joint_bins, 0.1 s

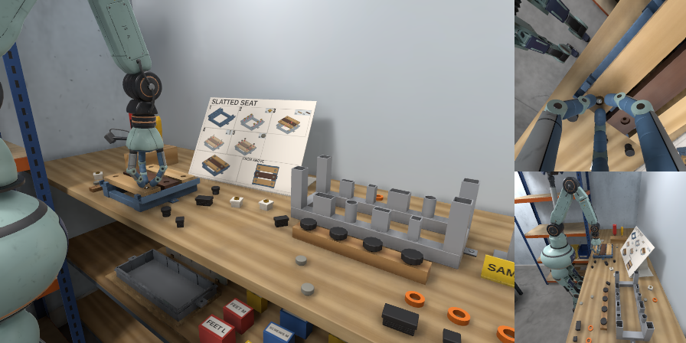R joints -1 24 133 7 21 -16, 326 15 74, -6 4 -100, 98 18 -6, 16, tips 0 -15 146, 14 8 147, -14 8 147. Torso joints 307. Base. Camera -114 -726 354, 74 60 -30, 62 -78 -2

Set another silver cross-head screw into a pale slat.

125 123 128 126 133 133 29 128 128 128 128 128 128 128 128 128 128 128 128 128
